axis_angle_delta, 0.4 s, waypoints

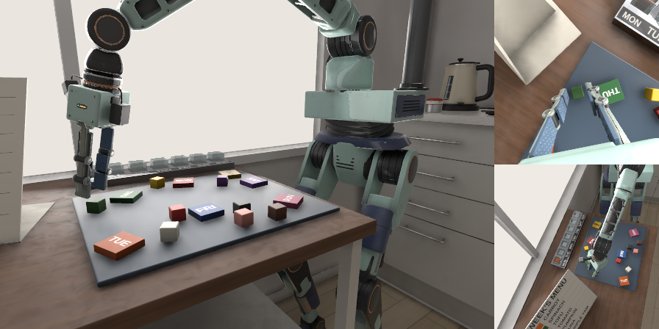R 710 -143 68, 14 -19 -97, -79 -61 1, 38. Base. Camera 868 475 235, -66 -72 -23, -74 68 0

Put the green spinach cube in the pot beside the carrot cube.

position: 0.1 0.0 -1.9
base: 0.0 0.0 0.0
